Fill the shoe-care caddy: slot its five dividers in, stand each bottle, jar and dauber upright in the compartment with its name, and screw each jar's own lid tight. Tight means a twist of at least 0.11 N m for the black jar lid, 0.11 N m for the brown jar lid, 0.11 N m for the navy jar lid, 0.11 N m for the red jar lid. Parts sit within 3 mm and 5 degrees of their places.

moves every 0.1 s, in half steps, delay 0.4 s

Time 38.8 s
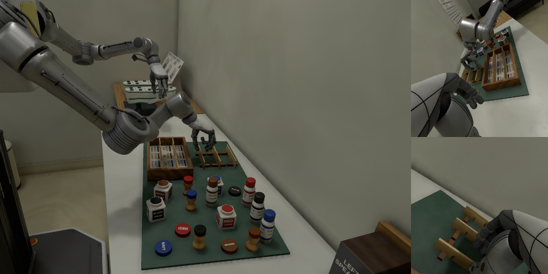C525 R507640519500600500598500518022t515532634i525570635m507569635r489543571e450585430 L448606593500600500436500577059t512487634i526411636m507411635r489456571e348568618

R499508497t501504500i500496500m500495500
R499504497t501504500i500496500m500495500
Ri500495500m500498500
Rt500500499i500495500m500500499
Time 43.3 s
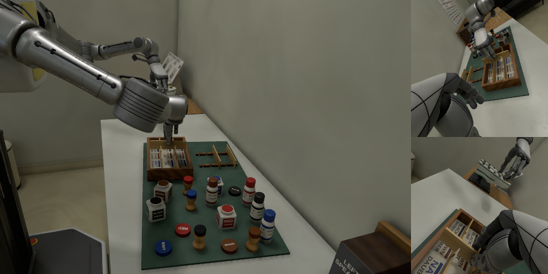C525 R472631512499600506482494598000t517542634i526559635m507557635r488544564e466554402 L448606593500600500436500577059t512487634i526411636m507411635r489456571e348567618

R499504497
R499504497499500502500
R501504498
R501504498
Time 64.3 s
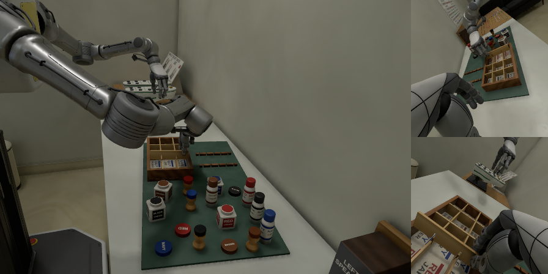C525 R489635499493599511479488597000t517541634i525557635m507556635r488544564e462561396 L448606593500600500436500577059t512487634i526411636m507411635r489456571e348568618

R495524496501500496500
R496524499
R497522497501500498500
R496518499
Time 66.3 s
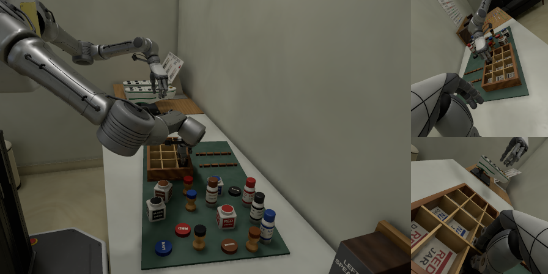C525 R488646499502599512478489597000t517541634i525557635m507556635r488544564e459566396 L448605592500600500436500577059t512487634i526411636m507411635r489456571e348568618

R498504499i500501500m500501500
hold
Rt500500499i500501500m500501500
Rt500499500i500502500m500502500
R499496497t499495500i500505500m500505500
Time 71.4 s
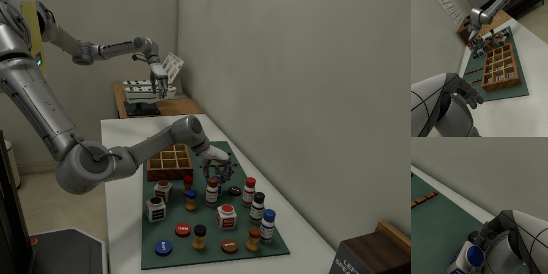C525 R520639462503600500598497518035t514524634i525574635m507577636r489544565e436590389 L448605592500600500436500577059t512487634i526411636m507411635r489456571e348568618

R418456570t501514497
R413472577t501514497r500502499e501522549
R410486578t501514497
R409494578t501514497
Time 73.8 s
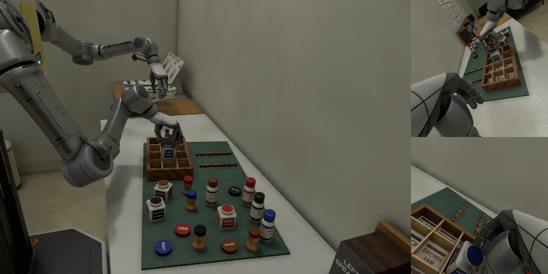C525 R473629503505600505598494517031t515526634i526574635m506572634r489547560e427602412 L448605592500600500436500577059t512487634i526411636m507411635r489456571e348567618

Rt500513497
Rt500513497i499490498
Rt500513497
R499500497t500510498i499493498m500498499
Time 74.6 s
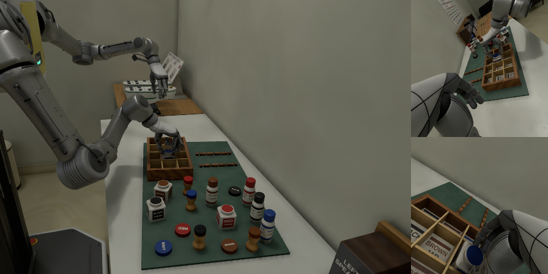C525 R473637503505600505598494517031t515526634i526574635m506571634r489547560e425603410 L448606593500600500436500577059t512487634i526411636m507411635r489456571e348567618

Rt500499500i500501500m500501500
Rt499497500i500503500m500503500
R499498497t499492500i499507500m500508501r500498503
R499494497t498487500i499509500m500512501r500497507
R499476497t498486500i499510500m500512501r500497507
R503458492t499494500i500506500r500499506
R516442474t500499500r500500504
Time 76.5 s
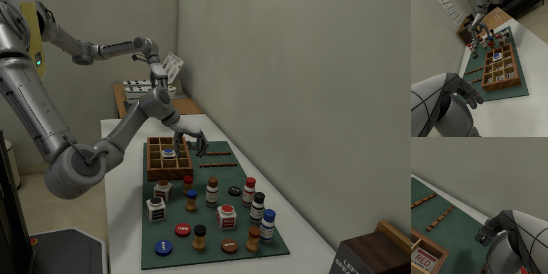C525 R497620468504600503598495517059t512513634i526588636m506588636r489544572e433590384 L448606593500600500436500577059t512487634i526411636m507411635r489456571e348568618

R561506407498500499500e501460456
R561512407
R560518409
R555530418500500500500
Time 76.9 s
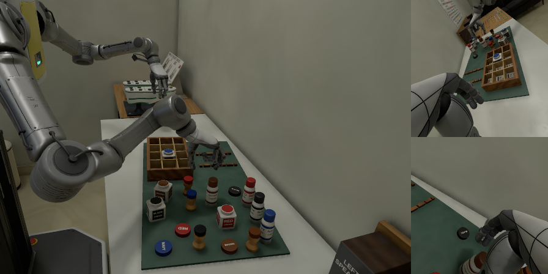C525 R510620449503600502598496518059t512513634i526588636m506588636r489544572e432582372 L448605592500600500436500577059t512487634i526411636m507411635r489456571e348567618

R546540429
R529544453
R513540477
R502524494499500497500
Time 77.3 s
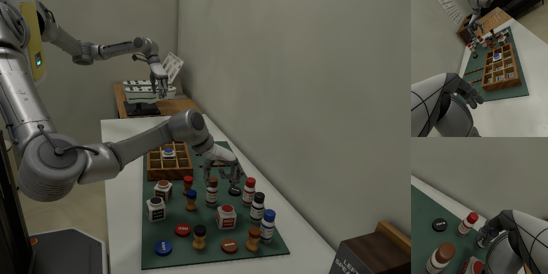C525 R524625428503600501598497518059t512513634i526588636m506588636r489544572e432573362 L448605592500600500436500577059t512487634i526411636m507411635r489456571e348568618

hold
hold
hold
hold
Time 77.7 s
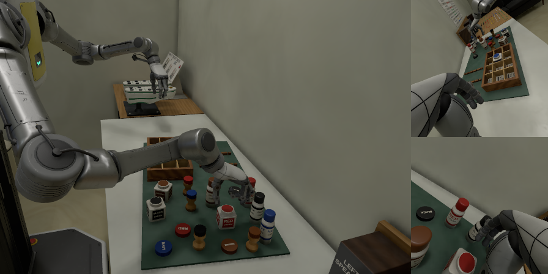C525 R529633422503600501598497518059t512513634i526588636m506588636r489544572e431574363 L448605592500600500436500577059t512487634i526411636m507411635r489456571e348568618

hold
R497498501
hold
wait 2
R498506499t501504500i500497500m500496500
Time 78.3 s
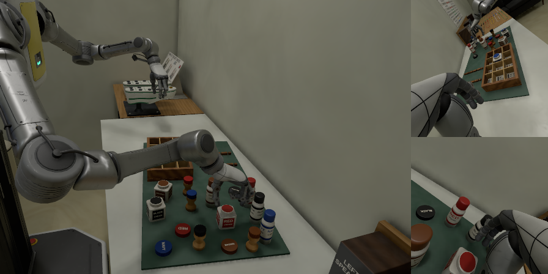C525 R529633422503600501598497518059t512513634i526588636m506588636r489544572e431575363 L448605592500600500436500577059t512487634i526411636m507411635r489456571e348568618

R496516501t501505500i500495500m500495500
R494524500t501505500i500495500m500495500
R496528501t501504500i500495500m500494500
R498524499t501504500i500494500m500494500
R498516499i500494500m500494500
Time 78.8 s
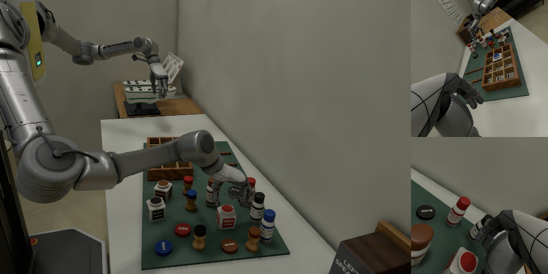C525 R528634422503600501598497518053t513516634i526586636m506585636r489544572e431576364 L448605592500600500436500577059t512487634i526411636m507411635r489456571e348568618

R498508499t501504501i500494500m500494500
R498504499i500494500m500494500
Rt501504500i500494500m500494500
Rt501506500i500494500m500494500
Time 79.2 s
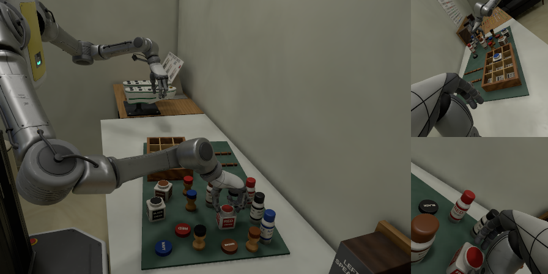C525 R528640422503600501598497518041t514521634i526578636m506578636r489544572e430578365 L448605592500600500436500577059t512487634i526411636m507411635r489456571e348568618

Rt500502499i500499499m500494499
Rt501507499i499496499m500498499r500500499
Rt501513497i499494498m500496498r500500497
R496500499t502518496i499492498m500495497
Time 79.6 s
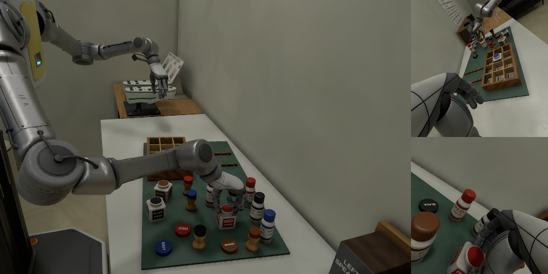C525 R528640422504600501598496518033t514523635i526574636m506571636r489544572e430578365 L448605592500600500436500577059t512487634i526411636m507411635r489456571e348568618

Rt501517496m500494497r500500497
R498494499t501516497i499491498m500493498r500500497
R498480499t501514497m500494498r500500497
R498462499t501512497i499492498r500500497
R498434499t501512498i499493499m500495499r500501497e517464483
R497412501t501512498r500501497
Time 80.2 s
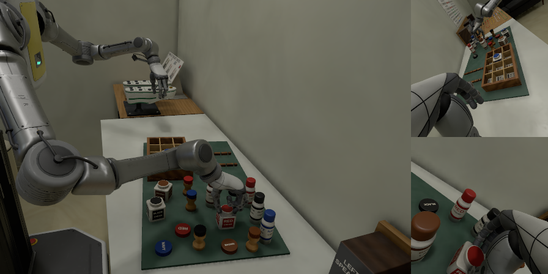C525 R528640422503600501598496518031t514525634i526573635m506571635r489544568e430578365 L448605592500600500436500577059t512487634i526411636m507411635r489456571e348568618

R494398506t501514497i499492498m500495498r500501497
R486398516t501515497m500494497
R469408538t501516496m500493497r500501498
R451428559t501516497
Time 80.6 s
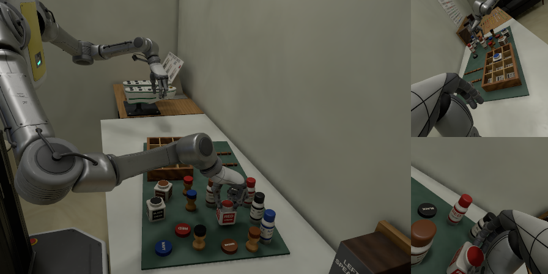C525 R528631422504600501598496518031t514524634i526573636m507571636r489544564e431572361 L448605592500600500436500577059t512487634i526411636m507411635r489456571e348567618

R437450575t501516497r500501499
R432466582t501516497e518514528
R430478588t501516497i498492498e519522536
R430486588t501516497e520530545
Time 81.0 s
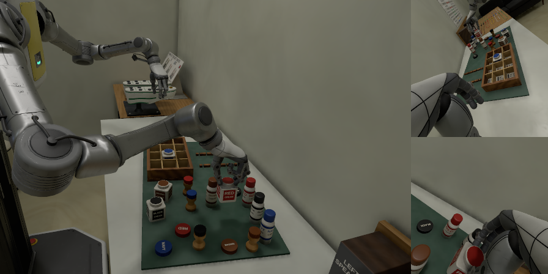C525 R524612427504600501598496518031t514524634i526572636m507570635r489545561e434567359 L448605592500600500436500577059t512487634i526411636m507411635r489456571e348568618

R429492587t501516496e519536554
R429496587t501516496e520538558
R428500589t501516496
R428504589t501516497
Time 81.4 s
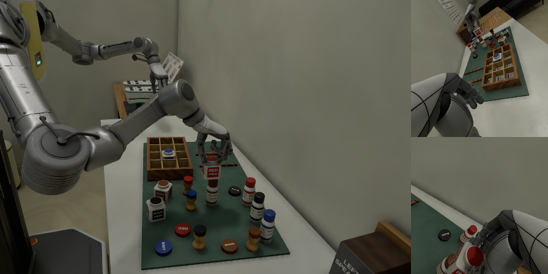C525 R512606442504600501598496518031t514524634i526572636m507570635r489546560e436569363 L448605592500600500436500577059t512487634i526411636m507411635r489456571e348567618

R429508587t501516497
R430514583t501516497
R433526580t501516496e501538575
R436540577t501516496e495538568
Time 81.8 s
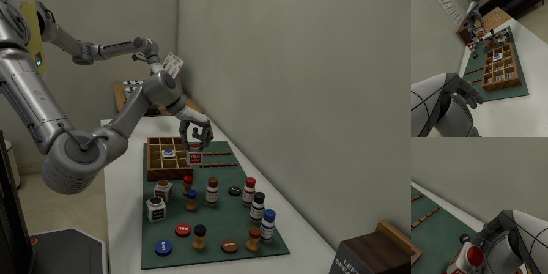C525 R496606462504600501598496518031t514524634i526572636m507570635r489546560e439580378 L448605592500600500436500577059t512487634i526411636m507411635r489456571e348568618

R448558562t501516496m499494498
R461570543t501516497
R479562522t501516497
R492546506t501516497m500494498
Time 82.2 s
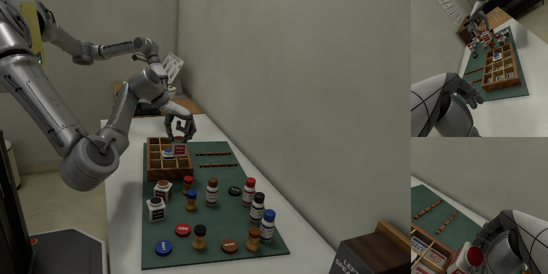C525 R482610479504600501598496518031t514525634i526572636m507570635r489546560e439589393 L448605593500600500436500577059t512487634i526411636m507411635r489456571e348567618

R497526497t501516497
Rt501516497
Rt501516496
Rt501516496
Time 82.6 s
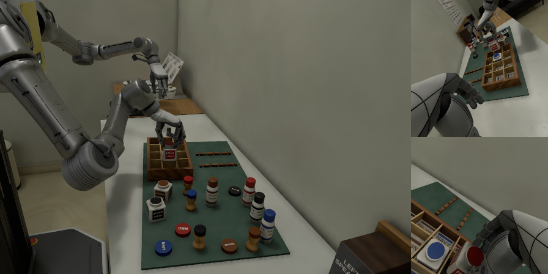C525 R476622488504600500598497518031t514525634i525573636m506570635r489546560e435594398 L448606593500600500436500577059t512487634i526411636m507411635r489456571e348568618

Rt501516496
Rt501515497
Rt500515497
R499498496t500515497
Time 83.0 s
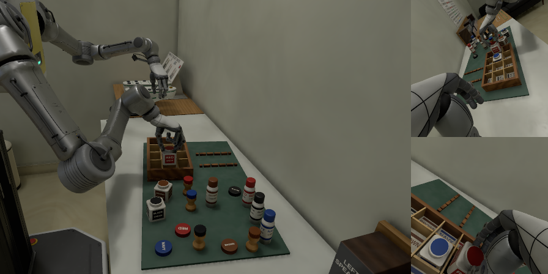C525 R475625488503600500598497518031t514525634i525573636m506571635r489546560e434595397 L448605593500600500436500577059t512487634i526411636m507411635r489456571e348568618

Rt500516497
Rt500516497
Rt500516496
Rt500516496
R499498497502500501500t500516496
R501500496504498499500t500515497
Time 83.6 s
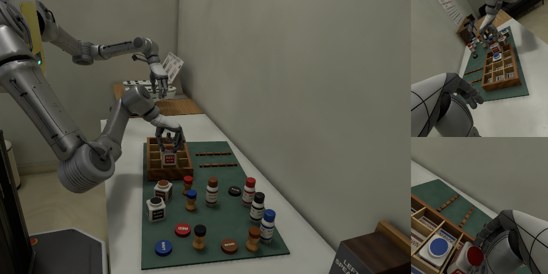C525 R476625487503600501598497518031t514525634i525573636m506571635r489546560e434595397 L448606593500600500436500577059t512487634i526411636m507411635r489456571e348568618

R502510494504498499500t500515497
R502526494t500515497e495500490
R499538496t500516496e491504495
R499542497t500516496e489506496
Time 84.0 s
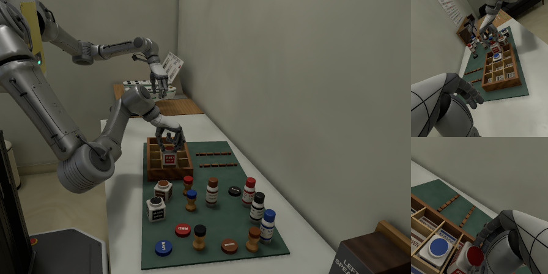C525 R476625487503600502598497519031t514525634i525573636m506571635r489546560e433595396 L448606593500600500436500577059t512487634i526411636m507411635r489456571e348568618

R499538497t500516496i500491498
R499528497t500515497
R499516497t500515497
R498504499t500515497
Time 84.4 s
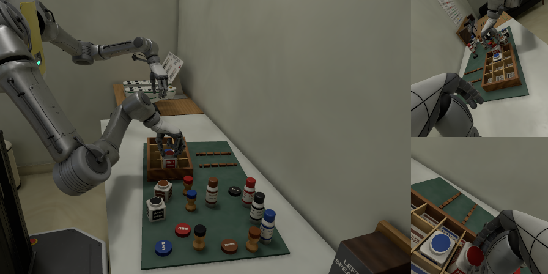C525 R476633487503600502598496519031t514525634i525573636m506571635r489546560e431596394 L448605593500600500436500577059t512487634i526411636m507411635r489456571e348567618

Rt500515497
Rt500516497
R499498497t500516497
R499500497t500508498i499496499m500497499
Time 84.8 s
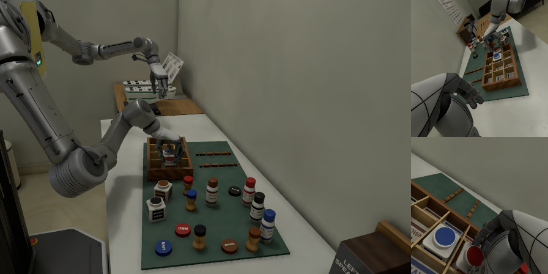C525 R476637487503600503598496519031t514525634i527572636m506570635r489546560e430597394 L448606593500600500436500577059t512487634i526411636m507411635r489456571e348567618

Rt500500499i500499500m500499500
Rt500499500i500501500m500501500
R499500497
Rt500499500i500501500m500502500
Ri500501500
Rt499495500i500505500m500506500r500500501
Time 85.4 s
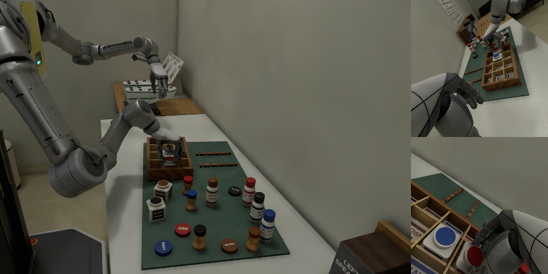C525 R476637487503600503598496519033t514523634i527573636m506571635r489546560e430597394 L448605593500600500436500577059t512487634i526411636m507411635r489456571e348567618

R499496497t499492500i499509500m500513500r500498505
R499486497t498489500i499511500m500517500r500499506
R499468496i499510500m500514500r500499506
R499458478500488500500t500497500m500505500r500499506
R497460448500468500500t500501500i500503499e518450419
R496470427500450500500m500498500r500499503
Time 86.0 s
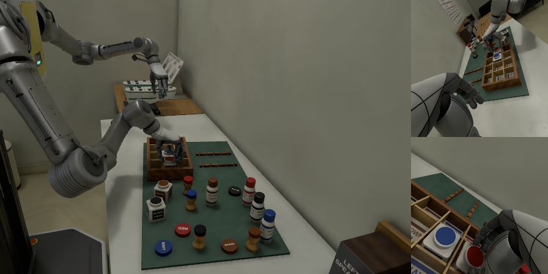C525 R476637487503600503598496519049t513517634i526581636m506581635r489545563e430597394 L448606593500600500436500577059t512487634i526411636m507411635r489456571e348567618

R497482425500440500500
R498492435499436502500
R499496444499436502500
R498498446500436500500
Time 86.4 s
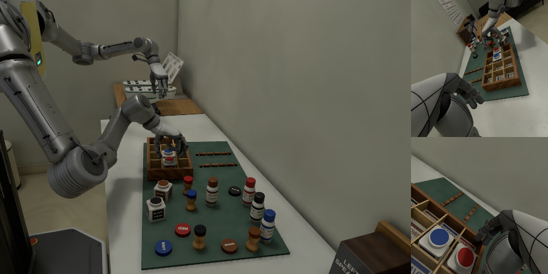C525 R476629481503600503594496533061t512512634i526589635m506590635r489544570e432588380 L448606593500600500436500577059t512487634i526411636m507411635r489456571e348567618

R497500444500436500500
R497504437500438500500
R498510429501440503500
R498516434501454503500
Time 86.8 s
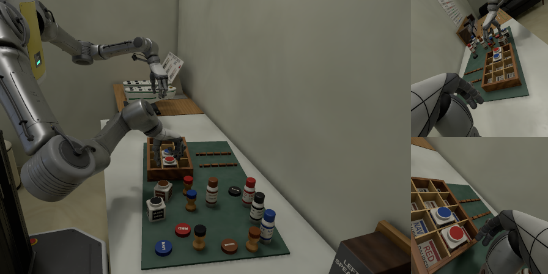C525 R476628469502600502575497566060t512513634i526589635m506589635r489543571e434574365 L448605592500600500436500577059t512487634i526411636m507411635r489456571e348567618

R501520449502472501500
R499518472500486500500
R498510489
R497502497
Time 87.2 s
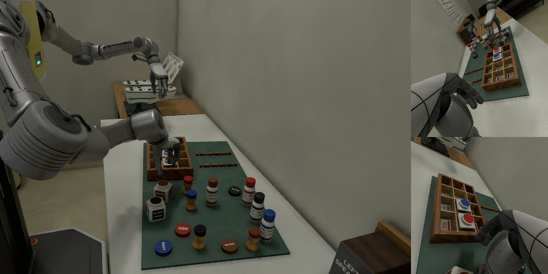C525 R475629457502600502538497592060t512513634i526589635m506589635r489543571e437552354 L448605592500600500436500577059t512487634i526411636m507411635r489456571e348567618

hold
hold
hold
hold
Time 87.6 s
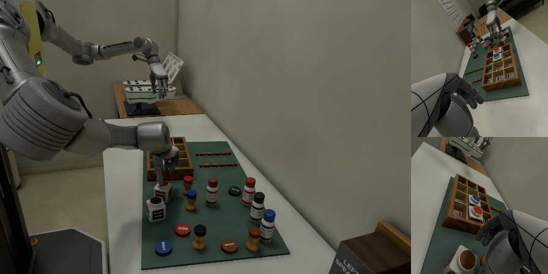C525 R475633450501600503526497597060t512513634i526589635m506589635r489543571e439544352 L448605592500600500436500577059t512487634i526411636m507411635r489456571e348567618

R497500503
Re509496505
hold
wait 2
R498506499500498500500t500501500i500498500m500498500
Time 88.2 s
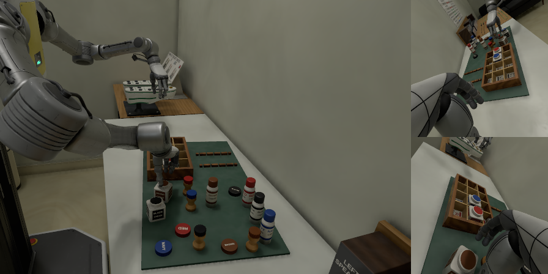C525 R475633451501600503526497597060t512513634i526589635m506589635r489543571e439544352 L448605592500600500436500577059t512487634i526411636m507411635r489456571e348567618

R497514501t501504500i500495500m500495500
R497524501
R496528499t501504500i500495500m500495500
R496524499t501504500i500495500m500495500
R498516499t501504500m500495500
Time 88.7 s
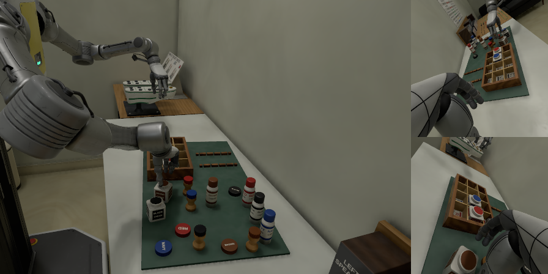C525 R475634451501600503525497597059t512513634i526588635m506588635r489543571e440544353 L448605592500600500436500577059t512487634i526411636m507411635r489456571e348568618

R498508499t501504500i500496500m500495500
R498504499t501504500i500496500m500495500
Rt501504500i500496500m500495500
Rt501504500i500496500m500495500
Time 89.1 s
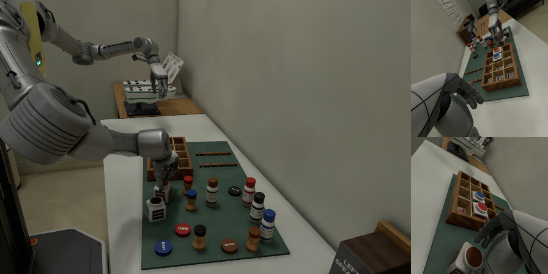C525 R475639451501600503525497597048t513518634i526582635m506582635r489543571e440548353 L448605592500600500436500577059t512487634i526411636m507411635r489456571e348568618

Rt501504500i500496500m500495500
Rt501505500i500496500m500495500
Rt500501500i499500500m501500500
Rt500507499i499498500m500498499r500500499
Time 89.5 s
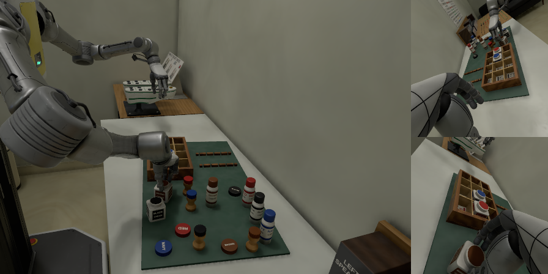C525 R475640451501600503525497597036t514523634i526576635m506575635r489543571e439549354 L448605592500600500436500577059t512487634i526411636m507411635r489456571e348568618

R498498499t501512497i499495499m500496498r500500497
R498494499t501515497i499493499m500493498
R498480499t501513497i499493498r500500497
R497458501t501514497i499491498m500492498r500500497
R496430511500504500500t501514497i499492498r500500497
R495412526500510500500t501515496r500501497
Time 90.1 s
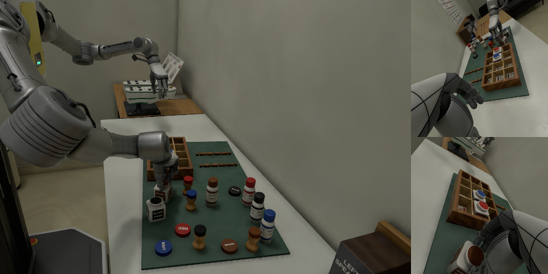C525 R475640451501600503525497597032t514526634i526575636m507573635r489543570e439548354 L448605592500600500436500577059t512487634i526411636m507411635r489456571e348568618

R494412553500522500500t501515496r500501497
R491424578500532500500t501515496r500501497
R488444598500544500500t501515497r500501497
R489460609500554500500t501515497
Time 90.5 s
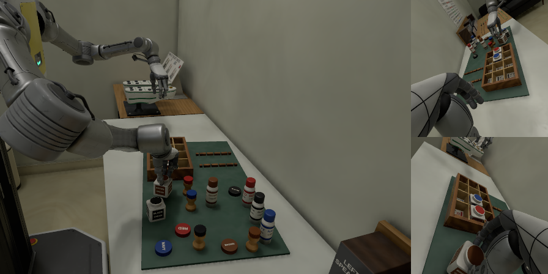C525 R475630452501600503527497596031t515526634i526574635m507572635r489543565e440543352 L448605592500600500436500577059t512487634i526411636m507411635r489456571e348568618

R490476611501562498500t501515497r500501498
R489486613501568498500t501515496r500502499
R487494614501568498500t501515496e522612665
R486498616499566497500t501515496e516594680
